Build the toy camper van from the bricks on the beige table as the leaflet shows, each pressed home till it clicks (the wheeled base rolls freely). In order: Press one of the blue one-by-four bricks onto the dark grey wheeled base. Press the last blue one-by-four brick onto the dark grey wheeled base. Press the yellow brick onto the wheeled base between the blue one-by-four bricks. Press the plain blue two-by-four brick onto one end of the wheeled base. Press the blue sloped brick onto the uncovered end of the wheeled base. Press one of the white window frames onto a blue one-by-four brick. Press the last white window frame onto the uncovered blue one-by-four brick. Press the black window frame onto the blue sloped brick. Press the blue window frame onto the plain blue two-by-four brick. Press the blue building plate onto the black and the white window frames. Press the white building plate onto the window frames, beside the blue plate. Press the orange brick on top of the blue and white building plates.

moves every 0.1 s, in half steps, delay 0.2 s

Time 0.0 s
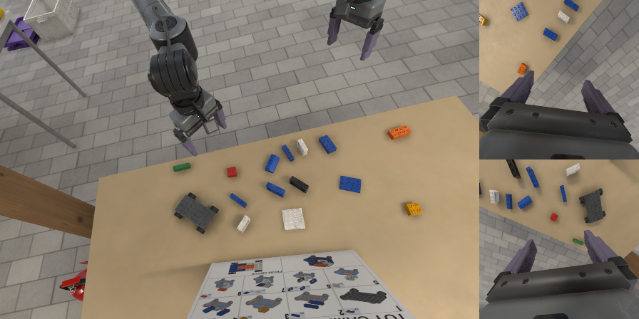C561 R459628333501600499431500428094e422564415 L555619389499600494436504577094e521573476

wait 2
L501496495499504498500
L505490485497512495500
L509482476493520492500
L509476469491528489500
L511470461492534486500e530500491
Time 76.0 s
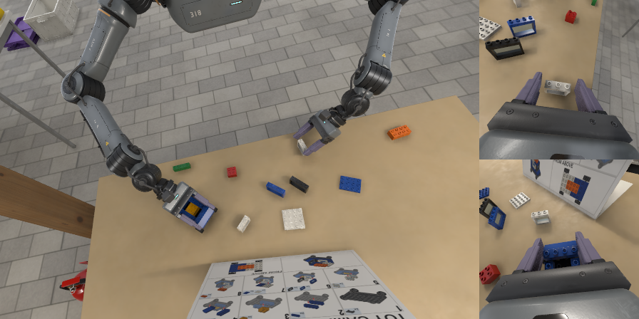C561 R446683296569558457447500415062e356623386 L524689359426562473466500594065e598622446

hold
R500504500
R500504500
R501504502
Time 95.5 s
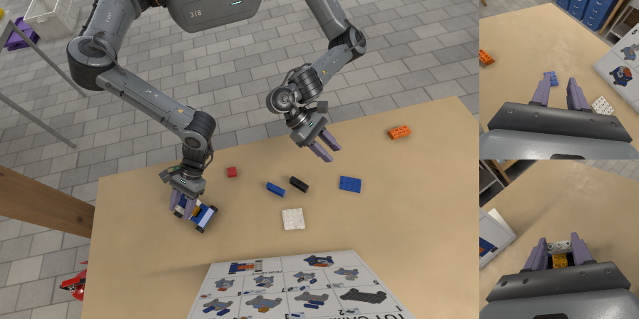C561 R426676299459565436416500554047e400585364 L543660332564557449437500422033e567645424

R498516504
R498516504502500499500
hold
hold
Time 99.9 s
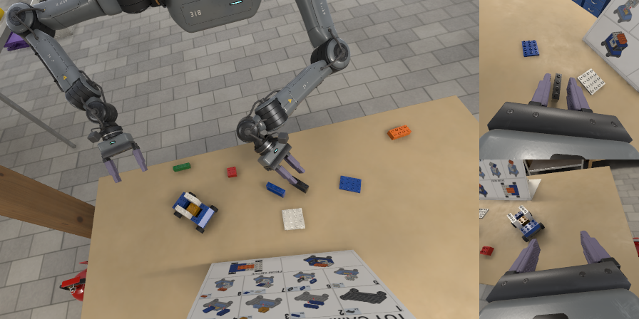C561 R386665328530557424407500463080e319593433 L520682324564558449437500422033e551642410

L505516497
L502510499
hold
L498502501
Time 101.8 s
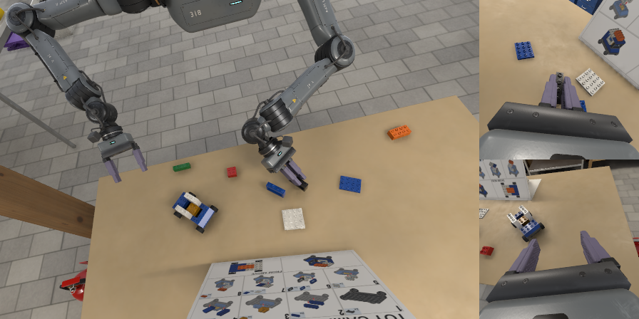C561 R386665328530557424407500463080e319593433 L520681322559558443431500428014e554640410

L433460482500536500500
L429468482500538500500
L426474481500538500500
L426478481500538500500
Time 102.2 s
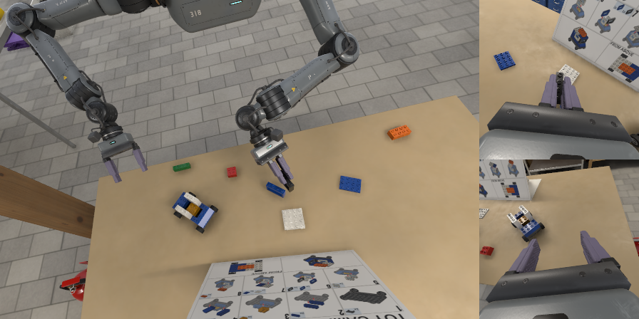C561 R386665328530557424407500463080e319593433 L507670318542558430414501449014e556637408

L422482484500538500500
L421486485501538502500
L421490482501536502500e491470477
L421492482500536500500
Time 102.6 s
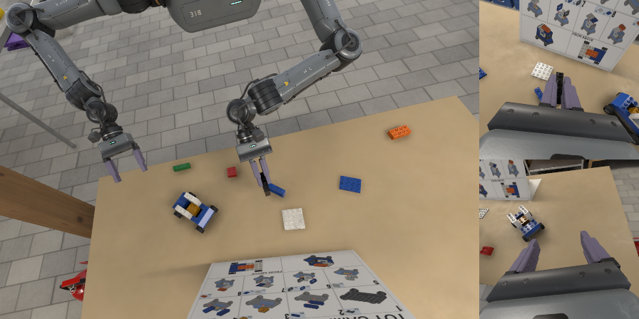C561 R386665328530557424407500463080e319593433 L491665314520557421403501476014e555630403

L421494485500538500500
L421496485501538502500
L422500484501538502500
L421502485498538501500
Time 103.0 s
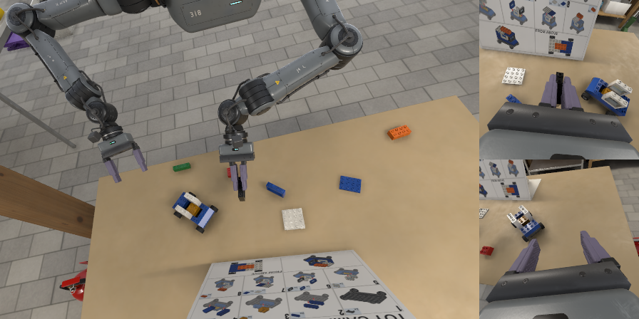C561 R386665328530557424407500463080e319593433 L475664311500558418400501501014e551623397

L421506485498538501500
L425510484500536500500
L438512486500532500500
L451512488501526502500
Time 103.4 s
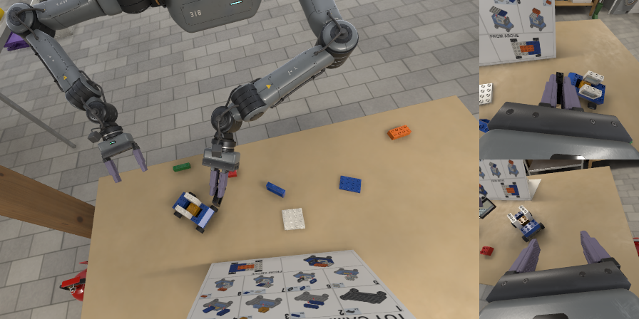C561 R386665328530557424407500463080e319593433 L455664307474557423405501533014e546617393

L469514491501518502500
L483512494500510500500
L492508498500506500500
L498504497
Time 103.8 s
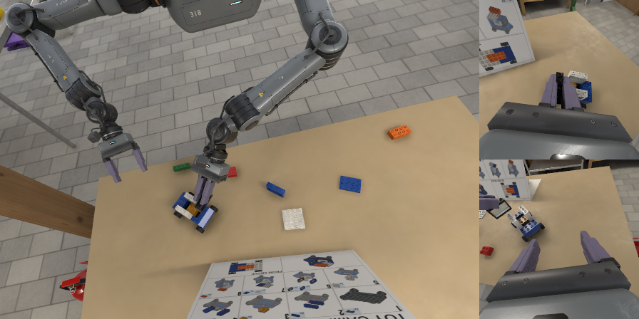C561 R386665328530557424407500463080e319593433 L445667304459558429413500550014e540616391

hold
L500502500
hold
hold
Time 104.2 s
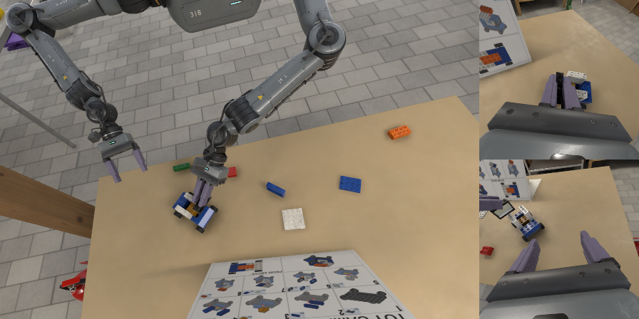C561 R386665328530557424407500463080e319593433 L443668304457558431415500553014e539616391

hold
L490506483
L479514466500502500500
L480516470
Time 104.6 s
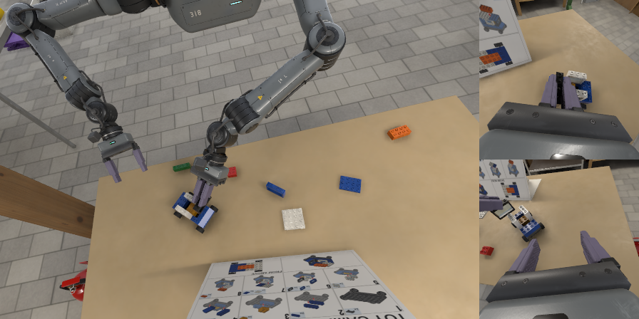C561 R386665328530557424407500463080e319593433 L443669303457558431415500553014e538616391

L488516484
L497516495
L502514499
L502508499
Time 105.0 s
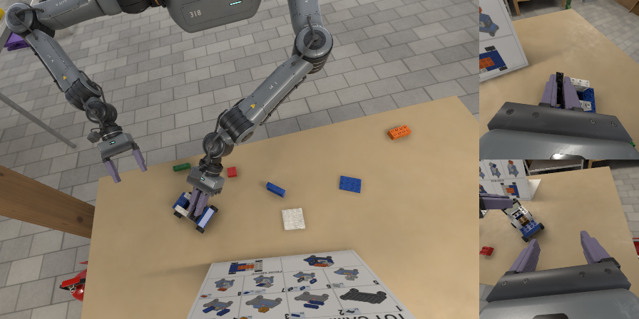C561 R386665328530557424407500463080e319593433 L439672298456558431416500554014e531617390

L499504498
hold
L500504500
hold
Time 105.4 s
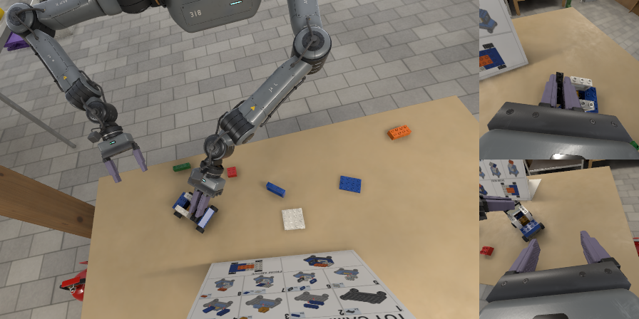C561 R386665328530557424407500463080e319593433 L439674298456558431416500554014e530618390

L500504500
L501510502
L502516503502500499500
L503524505
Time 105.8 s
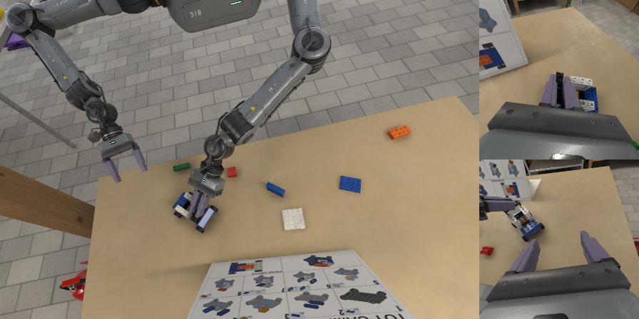C561 R386665328530557424407500463080e319593433 L439674298456558431416500554014e530618390

L503528505503500498500
L503530505
hold
hold
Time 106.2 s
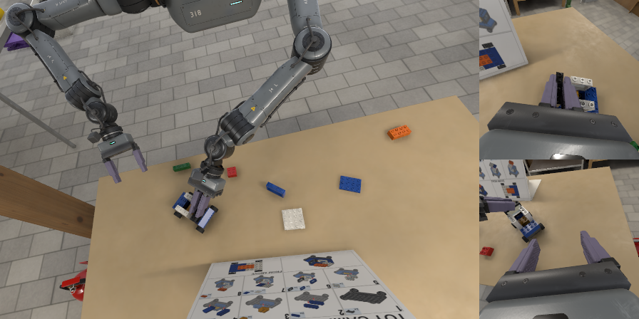C561 R386665328530557424407500463080e319593433 L439674297456557431416500554014e530618390

L502516503501500497500
L500502500
L500496500500500500500
L500492500
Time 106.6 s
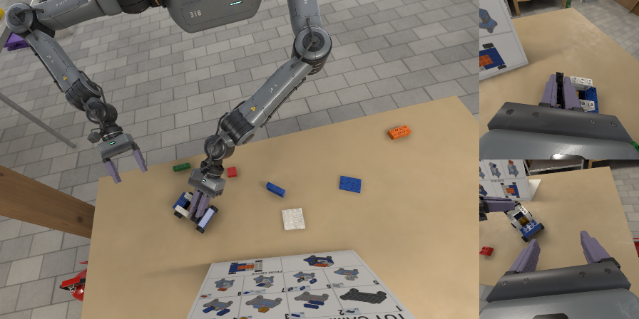C561 R386665328530557424407500463080e319593433 L439674297456557431416500554014e530618390

hold
hold
hold
L500500500
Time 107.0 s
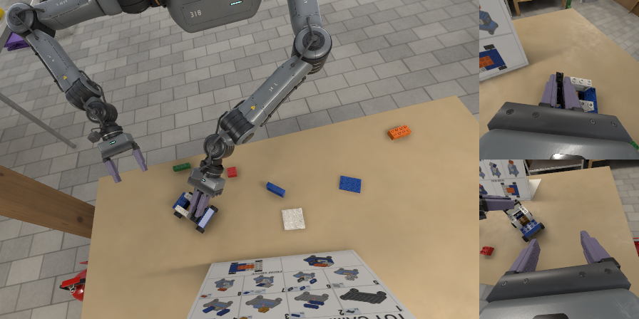C561 R386665328530557424407500463080e319593433 L439673297456557431416500554014e530617390

hold
hold
L499500503498500501500
L500502504
L501506502498498501500
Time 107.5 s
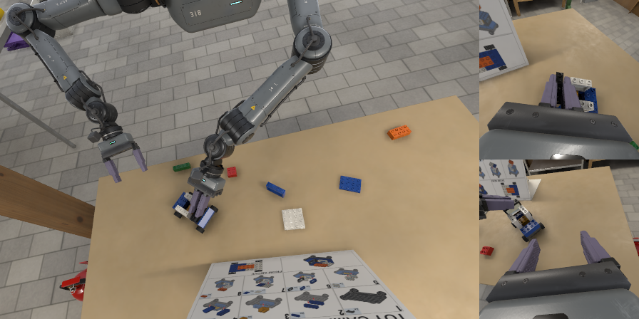C561 R386665328530557424407500463080e319593433 L439673297456557431416500554014e530617390

L500504500
L500504500
L500504500
L500504500
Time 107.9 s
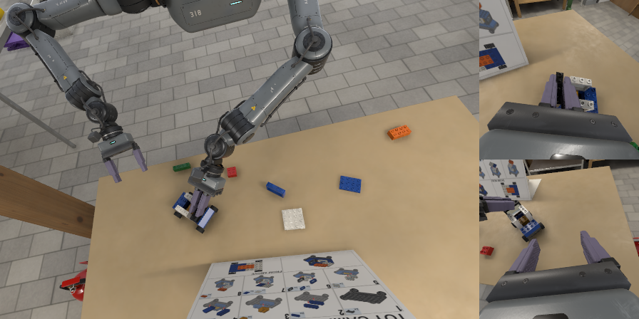C561 R386665328530557424407500463080e319593433 L439674298456556430415500553014e531618391

L500506500
L501512502
L500518504502500499500
L500524504
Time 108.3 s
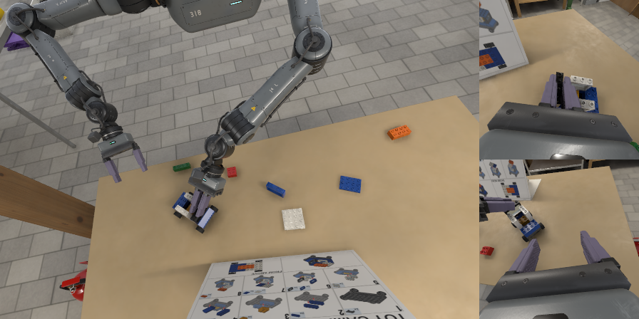C561 R386665328530557424407500463080e319593433 L440674298456556430415500553014e531618391

L501526506503500498500
L503526505
L504526507503500498500
hold
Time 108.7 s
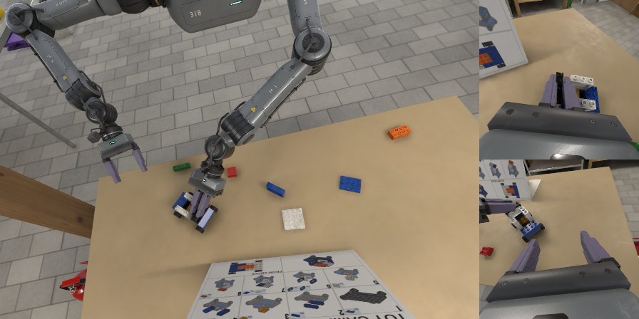C561 R386665328530557424407500463080e319593433 L439675298456556430415500553014e530619391

hold
L502514503502500499500
L500502500500500500513
L500500500
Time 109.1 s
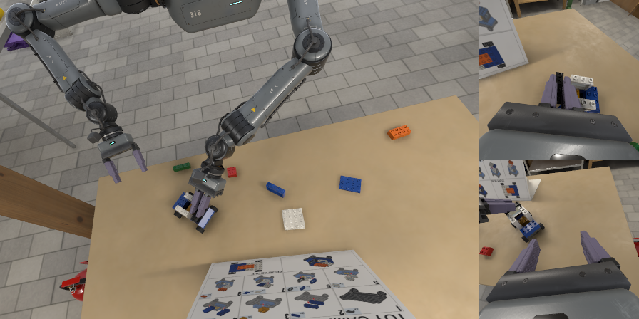C561 R386665328530557424407500463080e319593433 L439675298456556430415500553014e531619391

hold
hold
hold
hold
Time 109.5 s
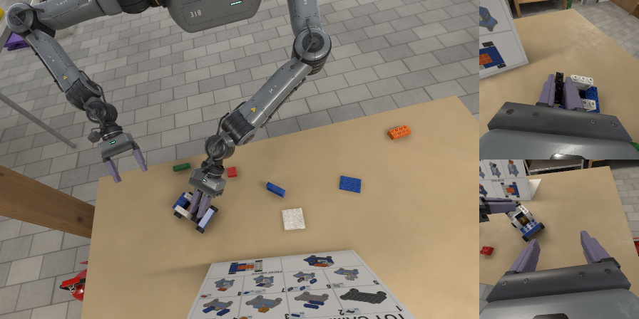C561 R386665328530557424407500463080e319593433 L439675298456556430415500553026e530619391

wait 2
R502498499
R509482499500502500500
R519466500500506500500 L500496500
R545462501500512500500 L504480500
R571466502500516500500 L514464501
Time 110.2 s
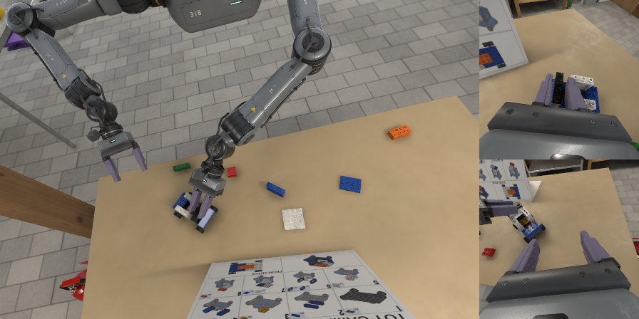C561 R387662328529557423407500464080e319593433 L439675298456556430415500553027e530619391

R592476501500518500500 L544458504
R599486501500520500500 L571462509
R595496503500520500500 L584474512502498499500
R585500502500520500500 L585482514
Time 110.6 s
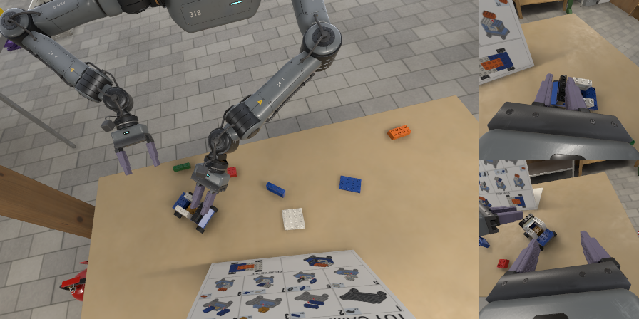C561 R404655328519557420403500476080e322590421 L446668299456556430415500553027e536616390

R575502501500518500500e593502374 L577488512
R567504499498516501500e604516386 L569494510
R561508501500514500500e622510392 L564498510e554500524
R562508502502512499500e643486400 L560500511500500500497
